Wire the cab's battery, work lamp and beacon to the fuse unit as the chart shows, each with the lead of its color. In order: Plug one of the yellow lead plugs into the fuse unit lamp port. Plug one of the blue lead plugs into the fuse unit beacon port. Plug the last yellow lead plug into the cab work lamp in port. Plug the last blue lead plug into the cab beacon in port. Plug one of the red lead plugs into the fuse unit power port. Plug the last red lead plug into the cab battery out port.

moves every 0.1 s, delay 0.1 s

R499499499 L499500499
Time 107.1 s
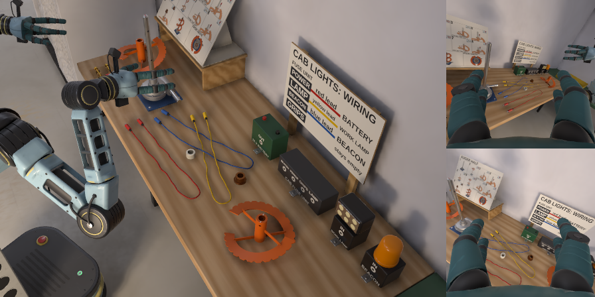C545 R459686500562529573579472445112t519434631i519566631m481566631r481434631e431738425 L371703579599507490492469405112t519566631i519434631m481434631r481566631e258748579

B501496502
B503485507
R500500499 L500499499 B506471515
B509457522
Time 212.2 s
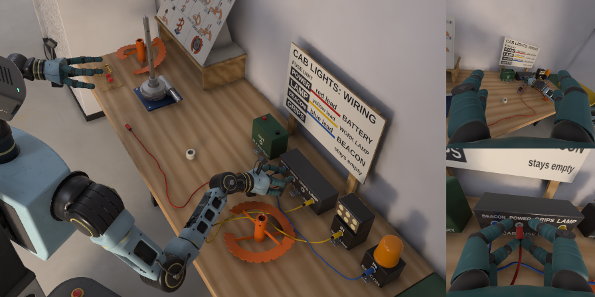C545 R555779492585535539546487412023t519481631i519520631m481508628r481491628e469769404 L414703526600507504506469405112t519566631i519434631m481434631r481566631e301748510

R506499503
R508499503
R509500504
R510500504
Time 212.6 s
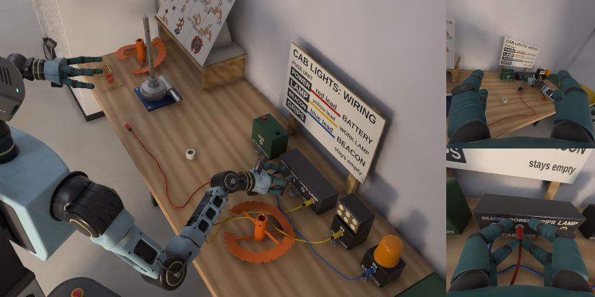C545 R556778493585535539546486412023t519481631i519520631m481507627r481491628e470768406 L413703526600507503505469405112t519566631i519434631m481434631r481566631e301748510

R510500504500500499500
hold
R505500501
R503500500
R500500498
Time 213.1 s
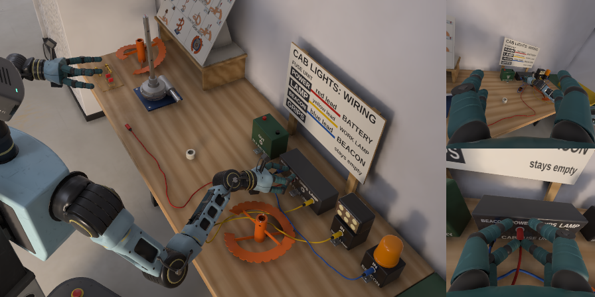C545 R557778493585536539546486412023t519481631i519520631m481508627r481491627e471768407 L413703526600507503505469405112t519566631i519434631m481434631r481566631e301748510

R497500497
R496500496
R496500496
hold
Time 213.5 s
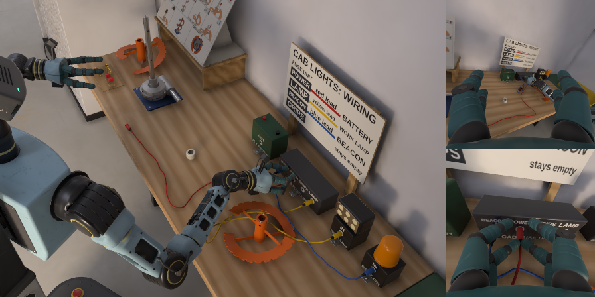C545 R556778493585535539546486413023t519481631i519520631m481508627r481491627e470768406 L414703526600507504506469405112t519566631i519434631m481434631r481566631e301748510

hold
R497499498
hold
Rm500487493
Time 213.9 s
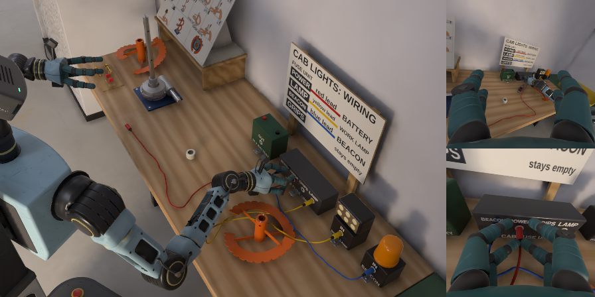C545 R556778493585535540546486412023t519481631i519520631m481506627r481492627e469768406 L414703526600507504506469405112t519566631i519434631m481434631r481566631e301748510

Rm500489493
Rm500511504r500489504
Rm500517506r500485505
Rr500486504
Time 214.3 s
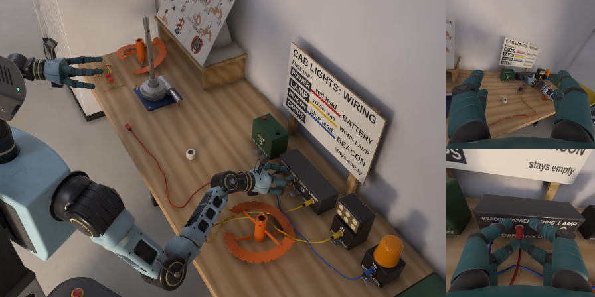C545 R555778492585535539546486412023t519481631i519520631m481504626r481494627e469768406 L414703526600507503506469405112t519566631i519434631m481434631r481566631e301748510

Rm500511503
R500499499500499500500m500504501r500497501
R500499500499498501500
R500500500499497502500
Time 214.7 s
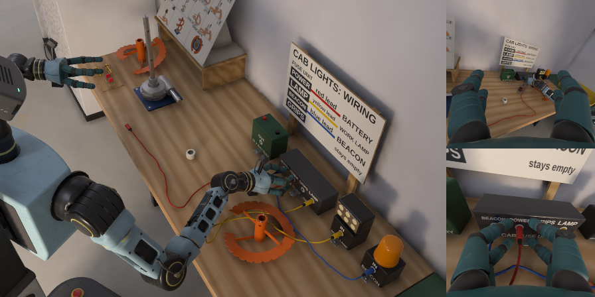C545 R555778492585535539546486412023t519481631i519520631m481519631r481480631e469768405 L414703526600507503506469405112t519566631i519434631m481434631r481566631e301748510

R500501500499497503500
R501502500
hold
hold
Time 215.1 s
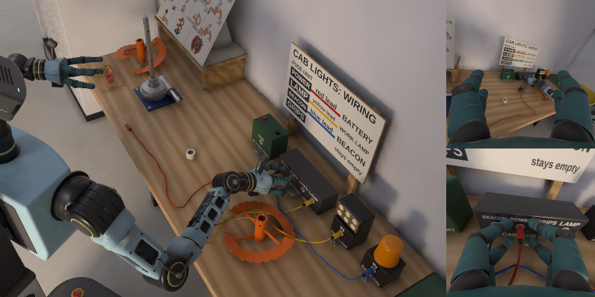C545 R556779493583537541549486414023t519481631i519520631m481520631r481480631e471768405 L414703526600507503506469405112t519566631i519434631m481434631r481566631e301748510

hold
hold
Rm500487498r500513498
Rm500482494r500518494
Rm500482493r500518493
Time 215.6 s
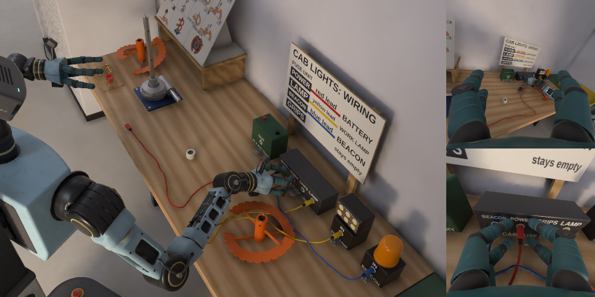C545 R556779493583538542550486414023t519481631i519520631m481518631r481482631e471767405 L414703526600507504506469405112t519566631i519434631m481434631r481566631e301748510

Rm500485492r500517492
Rm500483491r500517491
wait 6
R499499499
hold
hold
R500498500
R502498501
R504497502
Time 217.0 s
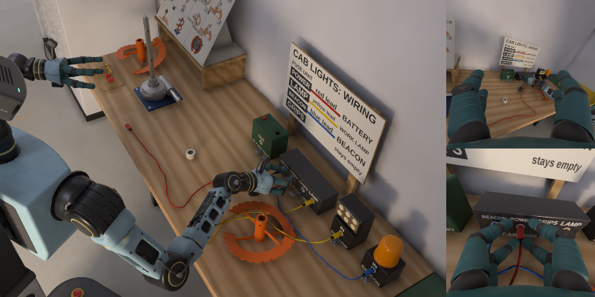C545 R556779493583538542550486414023t519481631i519520631m481509629r481491629e471767405 L414703526600507504506469405112t519566631i519434631m481434631r481566631e301748510

R506498503
Re506497503
hold
R502500500
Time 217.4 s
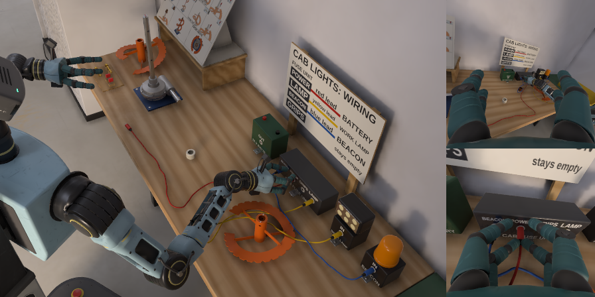C545 R556779493583538542549486414023t519481631i519520631m481508628r481491628e472767406 L413703526600507503505469405112t519566631i519434631m481434631r481566631e301748510

R500500499
R498500498
R498500498
R498499498
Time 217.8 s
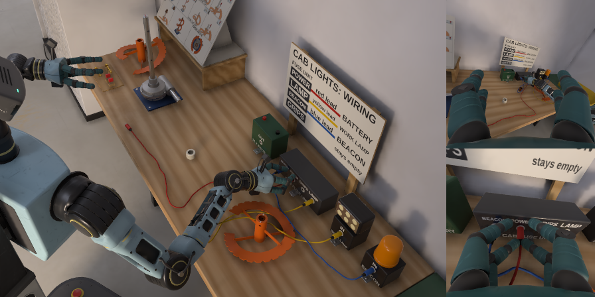C545 R556779493583538541549486414023t519481631i519520631m481508628r481491628e472767405 L414703526600507503506469405112t519566631i519434631m481434631r481566631e301748510

R498499498
hold
hold
Rt500497500i500502500m500505501r500495501
Rm500518503r500483503
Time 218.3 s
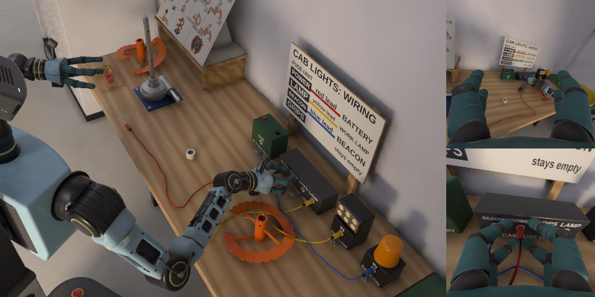C545 R556779493583538542550486414023t519481631i519520631m481508628r481491628e472767404 L414703526600507504506469405112t519566631i519434631m481434631r481566631e301748510

Rm500520503r500481503
Rm500514502r500487502
R498499499m500503500r500497500
R491496498m500497500r500502500
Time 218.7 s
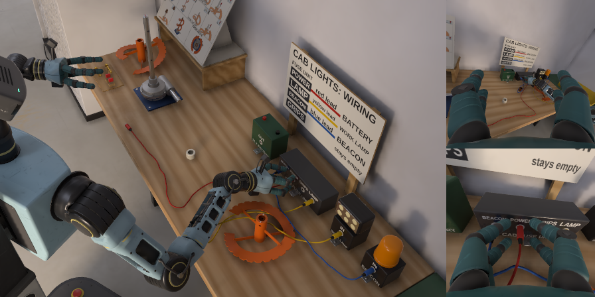C545 R556779493583538542549486414028t519478631i519522631m481525631r481475631e472767404 L414703526600507503506469405112t519566631i519434631m481434631r481566631e301748510

R481492497499499501500r500503500
R470488500498495504500
R461486504495491509500e504496487
R455486510493487513500e510493490
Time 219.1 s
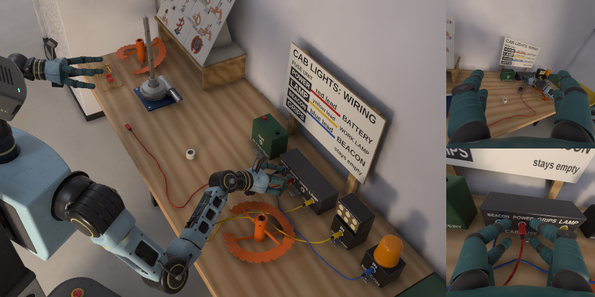C545 R551777492582539542551486415028t519478631i519522631m481523631r481477631e470768402 L414703526600507503506469405112t519566631i519434631m481434631r481566631e301748510

R450487515491484515500e514492496
R447489520490483516500e514492504
R445490524489482515500
R443490527489481514500
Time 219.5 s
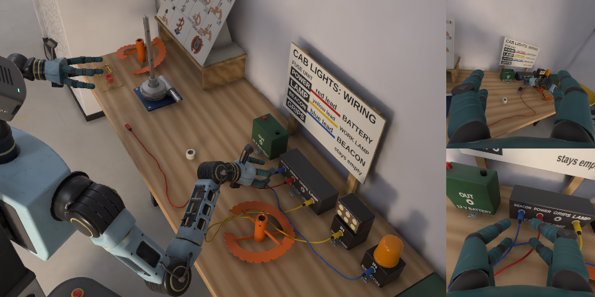C545 R537773496569553549564488424028t519478631i519522631m481522631r481477631e473766400 L414703526600507503506469405112t519566631i519434631m481434631r481566631e301748510

R441491529490479513500
R440492530491478512500
R438493532492478511500e505496527
R437494532492477509500
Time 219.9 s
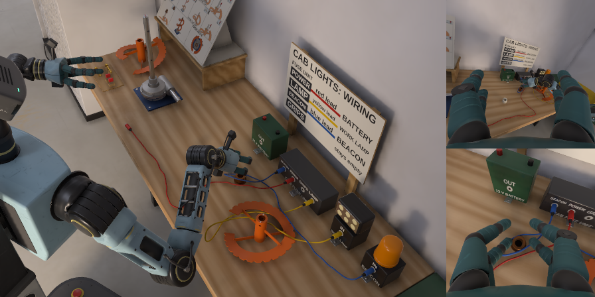C545 R518771505550567555580490440028t519478631i519522631m481522631r481478631e475765406 L414703526600507504506469405112t519566631i519434631m481434631r481566631e301748510

R437495533494477507500
R437496533495477506500
R437496534497477505500
R437497534499476504500
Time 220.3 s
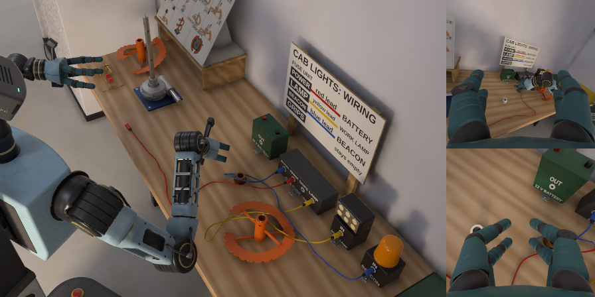C545 R499770515531575559592493462028t519478631i519522631m481522631r481478631e476764415 L414703526600507504506469405112t519566631i519434631m481434631r481566631e301748510

R437498534501476503500
R437499534504476502500e491500522
R437500533506476502500
R438501533508476503500
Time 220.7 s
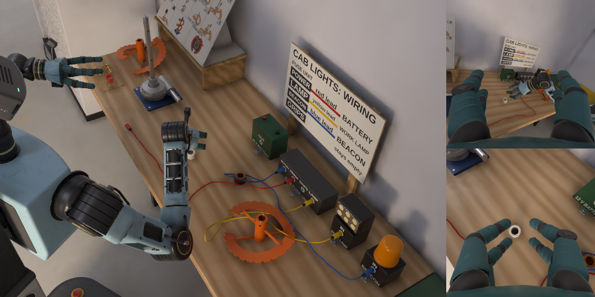C545 R479769526513576564599495485028t519478631i519522631m481522631r481477631e472764423 L414703526600507504506469405112t519566631i519434631m481434631r481566631e301748510

R440501532509476503500
R442503531511476503500
R445504529513477503500
R448505528514478504500
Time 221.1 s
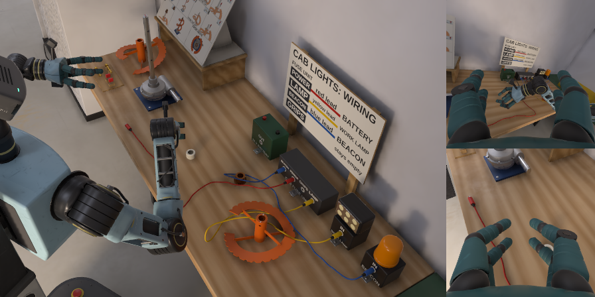C545 R459770536494571570599498510028t519478631i519522631m481522631r481477631e469765428 L414703526600507504506469405112t519566631i519434631m481434631r481566631e301748510

R451506526515479505500
R453508525516480506500
R457510524516481507500
R460512523517481508500
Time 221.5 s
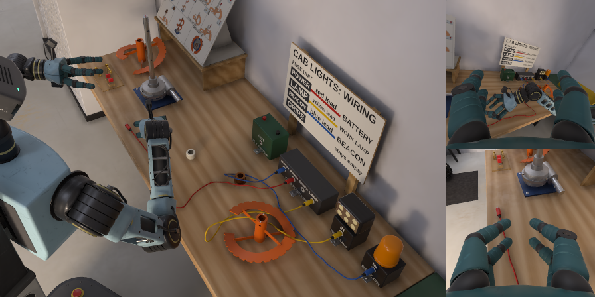C545 R443772545474559576594499533028t519478631i519522631m481522631r481477631e464766431 L413703526600507504506469405112t519566631i519434631m481434631r481566631e301748510

R463513522517482509500
R468515520516483509500
R474517518514486509500
R481519516511490506500
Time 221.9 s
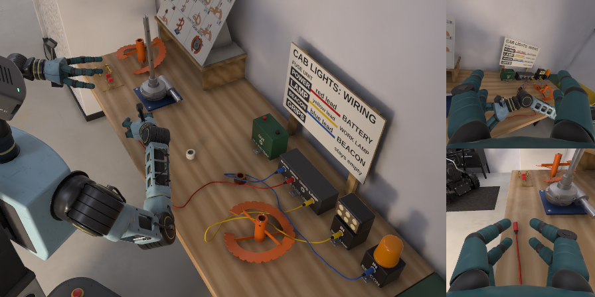C545 R430776552454543578586500551028t519478631i519522631m481522631r481477631e461766434 L413703526600507504506469405112t519566631i519434631m481434631r481566631e301748510

R486519513507494504500
R491514508
hold
hold
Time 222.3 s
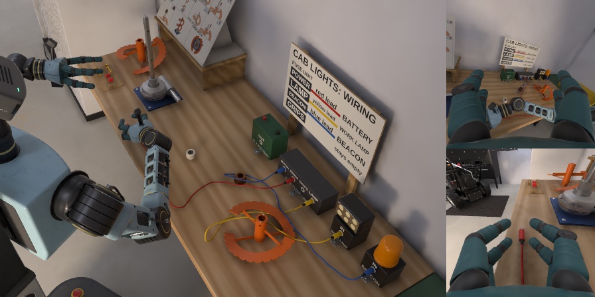C545 R424781556444533576581500559028t519478631i519522631m481522631r481477631e457765438 L413703526600507504506469405112t519566631i519434631m481434631r481566631e301748510

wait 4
R501499499
hold
hold
R500505503500501500500t500502500i500496499m500496499r500505499
R499510505500502500500t500508498i500486496m500486496r500514496
